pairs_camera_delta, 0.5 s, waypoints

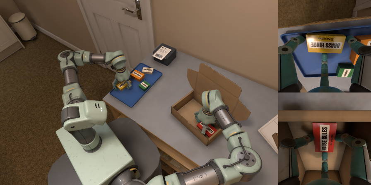R 340 173 1023, 14 60 79, -98 19 3, 60, tips 0 -39 144, 33 19 144, -31 19 143. L -84 -43 1259, 13 60 79, 26 -79 55, 86, tips 0 70 146, 58 -33 147, -13 -8 147. Base. Camera 978, -14 -60 -79

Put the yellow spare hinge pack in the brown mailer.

R: position x=+0 y=-1 z=+0 rotation rx=+0.1 ry=+0.2 rz=+0.2 grip=-15 thumb thumb_x=+0 thumb_y=+10 thumb_z=-3 index index_x=-10 index_y=-9 index_z=-3 middle middle_x=+8 middle_y=-6 middle_z=-2 | L: position x=+0 y=+0 z=+0 grip=-30 thumb thumb_x=+0 thumb_y=-14 thumb_z=+2 index index_x=-9 index_y=+4 index_z=+1 middle middle_x=+6 middle_y=+4 middle_z=-4 | base forward=+0 left=+0 turn_left=+0.0
